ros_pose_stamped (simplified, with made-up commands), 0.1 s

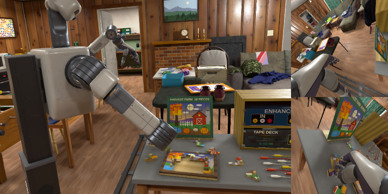R 452 -51 55, 0 0 -100, 98 -21 0, 3, tips 15 36 124, 24 56 125, 7 54 125, -10 41 59, -21 41 54. L 551 296 446, 0 0 -100, -100 0 0, 96, tips 15 12 123, 21 -106 124, 4 -106 125, -13 -107 122, -28 -104 102. Base. Camera -242 -1014 611, 55 80 -25, 82 -57 -6
right_pose: {position: {x: 0.4523, y: -0.0507, z: 0.0552}, orientation: {x: 0.778, y: 0.628, z: 0.000, w: 0.002}}
right_gripper: {position: 0.0033}
right_thumb: {thumb_x: 0.0154, thumb_y: 0.0363, thumb_z: 0.1240}
right_index: {index_x: 0.0241, index_y: 0.0555, index_z: 0.1249}
right_middle: {middle_x: 0.0066, middle_y: 0.0537, middle_z: 0.1253}
right_ring: {ring_x: -0.0098, ring_y: 0.0414, ring_z: 0.0590}
right_little: {little_x: -0.0214, little_y: 0.0410, little_z: 0.0535}
left_pose: {position: {x: 0.5508, y: 0.2961, z: 0.4461}, orientation: {x: 0.707, y: -0.707, z: 0.000, w: 0.001}}
left_gripper: {position: 0.0960}
left_thumb: {thumb_x: 0.0151, thumb_y: 0.0120, thumb_z: 0.1231}
left_index: {index_x: 0.0211, index_y: -0.1057, index_z: 0.1242}
left_middle: {middle_x: 0.0040, middle_y: -0.1062, middle_z: 0.1253}
left_ring: {ring_x: -0.0125, ring_y: -0.1069, ring_z: 0.1215}
left_little: {little_x: -0.0281, little_y: -0.1044, little_z: 0.1022}
base: {forward: 0.0000, left: 0.0000, turn_left: 0.000}

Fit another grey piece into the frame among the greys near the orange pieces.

right_pose: {position: {x: 0.4539, y: -0.0855, z: 0.0662}, orientation: {x: 0.764, y: 0.645, z: 0.002, w: 0.007}}
right_gripper: {position: 0.0000}
right_thumb: {thumb_x: 0.0154, thumb_y: 0.0421, thumb_z: 0.1222}
right_index: {index_x: 0.0235, index_y: 0.0545, index_z: 0.1247}
right_middle: {middle_x: 0.0063, middle_y: 0.0499, middle_z: 0.1235}
right_ring: {ring_x: -0.0099, ring_y: 0.0416, ring_z: 0.0588}
right_little: {little_x: -0.0214, little_y: 0.0410, little_z: 0.0525}
left_pose: {position: {x: 0.5506, y: 0.2956, z: 0.4464}, orientation: {x: 0.707, y: -0.707, z: 0.000, w: 0.000}}
base: {forward: 0.0001, left: 0.0001, turn_left: 0.000}
